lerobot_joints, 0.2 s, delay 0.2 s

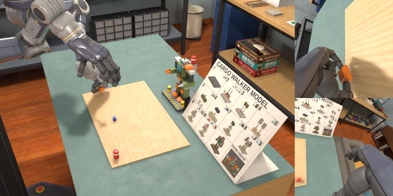R joints -66 83 51 102 -71 -97 -26, 483 -61 411, 0 0 -100, 100 0 0, 96, tips 15 -12 123, 21 106 124, 4 106 125, -13 107 122, -28 104 102. L joints 72 71 -140 108 28 -91 123, 273 395 27, -31 14 -94, -42 -91 0, 18, tips 17 -23 107, 17 -67 108, 6 -44 65, -10 -40 58, -21 -40 52. Torso joints 697. Base. Camera 827 -809 914, -20 78 -59, 97 25 -1
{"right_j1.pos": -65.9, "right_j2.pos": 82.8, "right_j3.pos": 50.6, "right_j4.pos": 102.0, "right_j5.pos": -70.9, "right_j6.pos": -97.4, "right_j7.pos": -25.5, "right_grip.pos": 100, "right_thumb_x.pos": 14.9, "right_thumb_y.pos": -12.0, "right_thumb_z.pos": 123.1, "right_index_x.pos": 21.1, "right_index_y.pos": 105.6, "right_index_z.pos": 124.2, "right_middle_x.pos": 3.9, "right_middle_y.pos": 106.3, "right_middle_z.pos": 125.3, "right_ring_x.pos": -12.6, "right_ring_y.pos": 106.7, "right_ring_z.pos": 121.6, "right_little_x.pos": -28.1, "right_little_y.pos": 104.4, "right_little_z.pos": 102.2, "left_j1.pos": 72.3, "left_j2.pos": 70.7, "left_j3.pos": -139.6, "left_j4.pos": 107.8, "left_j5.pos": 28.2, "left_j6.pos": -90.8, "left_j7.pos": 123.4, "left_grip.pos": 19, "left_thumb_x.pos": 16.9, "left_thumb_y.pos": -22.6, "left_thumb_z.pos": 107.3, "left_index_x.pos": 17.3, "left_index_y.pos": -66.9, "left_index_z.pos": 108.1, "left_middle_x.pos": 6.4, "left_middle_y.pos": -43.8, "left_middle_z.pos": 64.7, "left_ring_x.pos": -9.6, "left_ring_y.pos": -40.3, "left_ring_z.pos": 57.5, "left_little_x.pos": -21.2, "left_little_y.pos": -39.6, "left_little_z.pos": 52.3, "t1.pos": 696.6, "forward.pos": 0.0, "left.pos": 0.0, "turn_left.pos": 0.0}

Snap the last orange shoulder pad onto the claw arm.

{"right_j1.pos": -65.9, "right_j2.pos": 82.6, "right_j3.pos": 50.7, "right_j4.pos": 102.2, "right_j5.pos": -70.8, "right_j6.pos": -97.3, "right_j7.pos": -25.5, "right_grip.pos": 100, "right_thumb_x.pos": 14.9, "right_thumb_y.pos": -12.0, "right_thumb_z.pos": 123.1, "right_index_x.pos": 21.1, "right_index_y.pos": 105.6, "right_index_z.pos": 124.3, "right_middle_x.pos": 3.9, "right_middle_y.pos": 106.3, "right_middle_z.pos": 125.3, "right_ring_x.pos": -12.6, "right_ring_y.pos": 106.7, "right_ring_z.pos": 121.6, "right_little_x.pos": -28.2, "right_little_y.pos": 104.3, "right_little_z.pos": 102.2, "left_j1.pos": 66.5, "left_j2.pos": 78.9, "left_j3.pos": -128.6, "left_j4.pos": 103.7, "left_j5.pos": 36.9, "left_j6.pos": -87.7, "left_j7.pos": 110.1, "left_grip.pos": 16, "left_thumb_x.pos": 16.7, "left_thumb_y.pos": -22.5, "left_thumb_z.pos": 105.4, "left_index_x.pos": 18.3, "left_index_y.pos": -60.9, "left_index_z.pos": 105.1, "left_middle_x.pos": 6.4, "left_middle_y.pos": -44.8, "left_middle_z.pos": 62.7, "left_ring_x.pos": -10.5, "left_ring_y.pos": -42.3, "left_ring_z.pos": 56.5, "left_little_x.pos": -21.0, "left_little_y.pos": -40.4, "left_little_z.pos": 51.4, "t1.pos": 697.5, "forward.pos": -0.1, "left.pos": 0.0, "turn_left.pos": 0.0}
